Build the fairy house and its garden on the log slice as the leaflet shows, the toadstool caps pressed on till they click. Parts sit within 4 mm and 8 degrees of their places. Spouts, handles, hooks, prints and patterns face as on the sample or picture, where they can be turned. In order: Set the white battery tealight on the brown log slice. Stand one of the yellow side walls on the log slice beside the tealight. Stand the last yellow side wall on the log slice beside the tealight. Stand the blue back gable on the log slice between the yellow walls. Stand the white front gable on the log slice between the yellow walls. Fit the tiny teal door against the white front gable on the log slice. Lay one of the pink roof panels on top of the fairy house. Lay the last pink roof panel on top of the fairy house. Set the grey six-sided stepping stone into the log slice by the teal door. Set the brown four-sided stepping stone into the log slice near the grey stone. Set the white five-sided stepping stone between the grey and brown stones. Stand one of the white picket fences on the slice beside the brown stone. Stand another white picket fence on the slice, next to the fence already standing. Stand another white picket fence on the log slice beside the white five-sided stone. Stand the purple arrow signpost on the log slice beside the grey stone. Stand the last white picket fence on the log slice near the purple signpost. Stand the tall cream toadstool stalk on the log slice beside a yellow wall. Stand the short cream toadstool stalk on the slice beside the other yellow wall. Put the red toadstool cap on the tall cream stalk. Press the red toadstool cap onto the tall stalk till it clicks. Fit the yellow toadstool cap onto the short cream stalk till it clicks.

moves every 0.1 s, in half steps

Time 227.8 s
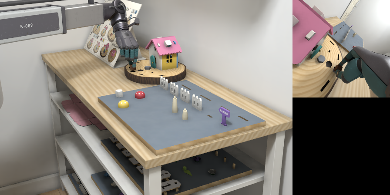C521 R476613632501600498542498409000t516534621i516563622m507532572r492529566l483530558e445562637

Rt502518493
hold
R502500498i503482495
hold
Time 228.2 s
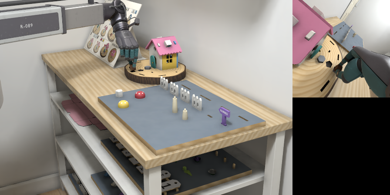C521 R476613631500600498542498409000t516535621i516563622m507533570r492529564l483531557e445562637

Rr499500498
hold
hold
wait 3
R502502500500504502500
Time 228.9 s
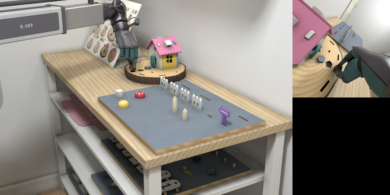C521 R476613631500600498542498409000t516535621i517563622m507533570r492529564l483531557e445562637

R502504500500512502500
R502506500500514502500
R502506500
R502508500
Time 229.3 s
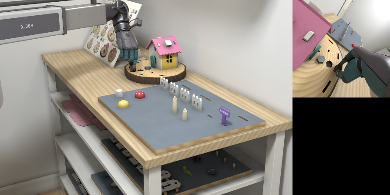C521 R476614632499600498535499406000t516535621i517563622m507533570r492529564l483531557e447563638

R502508500
R502508500
R502510498
R502512498
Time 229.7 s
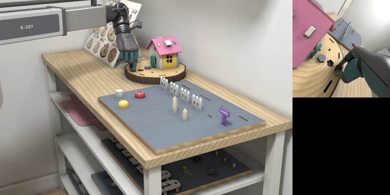C521 R476616632499600498535499406000t515535621i517563622m507533570r492529564l483531557e447564638

hold
R502502500
R502500500
hold
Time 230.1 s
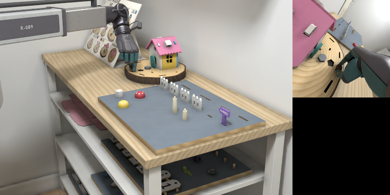C521 R476617632499600499535499406000t515535621i517563623m507533570r492529564l483531557e447565638

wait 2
Rt504517494
hold
Rt502509497i500491498r500500499l501500500
R502502500t499500500i500499500r500500501l501500500
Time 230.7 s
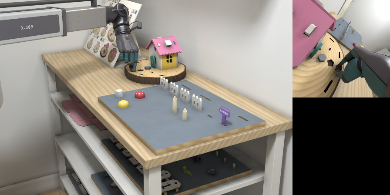C521 R476617632499600498535499406000t516535622i517563623m507533570r492529564l483531557e447565638

Rt499499500i500501500r499500500l500500501
Rt500499500r499500500l500500501
R502500498t500499500i501500500r500500499l500501500
R502498498t500498500i500501500l501500500
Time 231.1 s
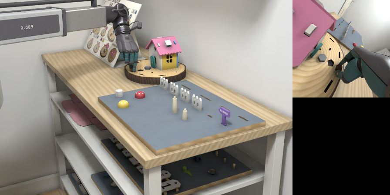C521 R476617632499600499535499406001t515533622i517566623m507533570r492529565l482531557e447565638

Rt500496500i500503500
R502496500t500496500i500503500
R502490500t500496500i500502500m500500504r500500503l500500503
R502480500t500497500i499501500m499502510r500499505l500500504
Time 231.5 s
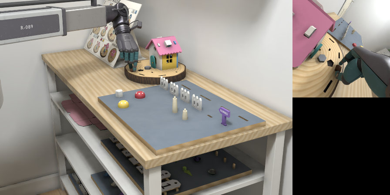C521 R476616632499600498535499406006t515529622i517568623m507532571r492529565l483531557e447564638

R501474496i499500500m499502511r499501509l500500509
R500474490i499500500m499502509l500501510
R500480488m500502505r500501505l500501507
Ri499500500m500501503r500501503l500502504
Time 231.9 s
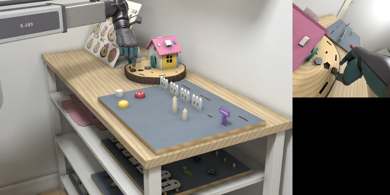C521 R476611630499600499535499406009t515528622i516569623m506535583r491530575l482531567e447559637

Rt500499501m500501503r500501502l500501502
Rm500501503r500501502l500501502
Rt500499500
Rt500499500i500502500m500501502
Rt500491501i501511500m499505509l500500501
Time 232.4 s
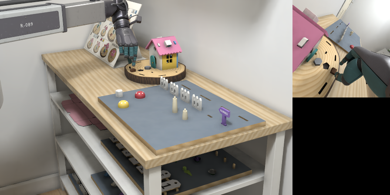C521 R476610630499600498535499406012t515526622i515570623m506537587r492531578l482533569e447559637

Rt500479502i503523499m498521527
Rt500471501i506527498m499551535
Rt501475499i506524496m501559525l500500501
Rt500483498i506514497m502541510
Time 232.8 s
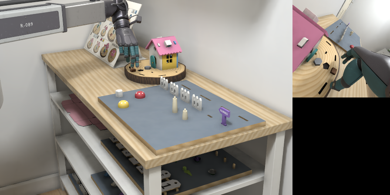C521 R476610630499600498535499406084t515496623i521600620m505591624r492531578l482532570e447559637

Rm502523500
Rt500496499
hold
R500494490t500503500i500497501m500497500
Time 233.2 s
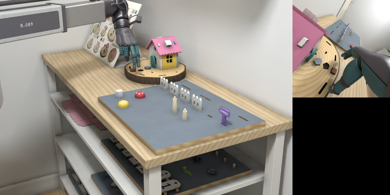C521 R476610630499600498535499406093t515490622i524604619m507604623r492531578l482532570e447559637

R499482476500502500500t500507500i500494502m500492500
R495476452500508500500t500510500i500491503m500489500
R491478429502516500500t500511500i500490503m500489500
R488484413502520500500t500511500i500489502m500490500
